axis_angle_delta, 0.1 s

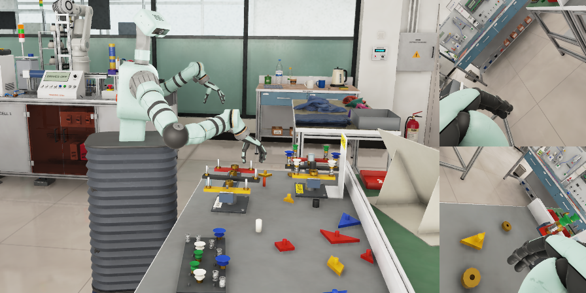R 472 -290 893, -1 -1 -100, 99 13 -1, 58, tips 13 4 104, 20 74 106, 5 75 105. L 400 411 1039, 0 0 -100, -98 17 0, 81, tips 13 10 103, 18 -89 104, 3 -90 105. Base. Camera 79 -2085 1382, 14 96 -23, 99 -14 1

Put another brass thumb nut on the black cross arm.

right position: 1.6 2.2 -2.8; rotation: 0.09 -0.03 1.00 5.3; gripper: 5.8; thumb: 0.0 0.0 0.0; index: 0.0 0.0 0.0; middle: 0.0 0.0 0.0
left position: 0.0 0.0 0.0
base: 0.0 0.0 0.0
